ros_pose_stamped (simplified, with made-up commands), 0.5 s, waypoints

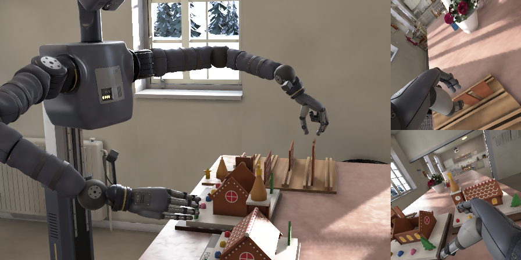R 533 -234 1024, 13 89 -44, 98 -4 20, 96, tips 15 -12 123, 21 106 124, 4 106 125, -13 107 122, -28 104 102. L 660 439 1089, 0 -1 -100, -96 -28 1, 25, tips 15 -27 125, 24 -67 126, 6 -66 125, -10 -41 66, -22 -39 59. Base. Camera 1211 -1238 1480, -51 83 -22, 85 52 -2
right_pose: {position: {x: 0.5329, y: -0.2342, z: 1.0243}, orientation: {x: -0.576, y: -0.625, z: -0.435, w: 0.298}}
right_gripper: {position: 0.0960}
right_thumb: {thumb_x: 0.0150, thumb_y: -0.0120, thumb_z: 0.1231}
right_index: {index_x: 0.0211, index_y: 0.1057, index_z: 0.1242}
right_middle: {middle_x: 0.0040, middle_y: 0.1064, middle_z: 0.1253}
right_ring: {ring_x: -0.0125, ring_y: 0.1067, ring_z: 0.1216}
right_little: {little_x: -0.0281, little_y: 0.1044, little_z: 0.1022}
left_pose: {position: {x: 0.6596, y: 0.4394, z: 1.0888}, orientation: {x: 0.799, y: -0.602, z: 0.003, w: 0.006}}
left_gripper: {position: 0.0246}
left_thumb: {thumb_x: 0.0146, thumb_y: -0.0270, thumb_z: 0.1245}
left_index: {index_x: 0.0236, index_y: -0.0669, index_z: 0.1257}
left_middle: {middle_x: 0.0059, middle_y: -0.0664, middle_z: 0.1252}
left_ring: {ring_x: -0.0098, ring_y: -0.0408, ring_z: 0.0656}
left_little: {little_x: -0.0215, little_y: -0.0394, little_z: 0.0592}
base: {forward: 0.0000, left: 0.0000, turn_left: 0.000}

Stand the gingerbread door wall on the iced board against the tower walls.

right_pose: {position: {x: 0.5330, y: -0.2346, z: 1.0241}, orientation: {x: -0.576, y: -0.625, z: -0.435, w: 0.298}}
right_index: {index_x: 0.0211, index_y: 0.1056, index_z: 0.1243}
right_ring: {ring_x: -0.0126, ring_y: 0.1067, ring_z: 0.1216}
left_pose: {position: {x: 0.6630, y: 0.4513, z: 1.0782}, orientation: {x: 0.795, y: -0.606, z: 0.001, w: 0.002}}
left_gripper: {position: 0.0247}
left_thumb: {thumb_x: 0.0147, thumb_y: -0.0269, thumb_z: 0.1246}
left_index: {index_x: 0.0236, index_y: -0.0670, index_z: 0.1257}
left_middle: {middle_x: 0.0058, middle_y: -0.0664, middle_z: 0.1251}
left_ring: {ring_x: -0.0098, ring_y: -0.0408, ring_z: 0.0657}
left_little: {little_x: -0.0213, little_y: -0.0394, little_z: 0.0589}
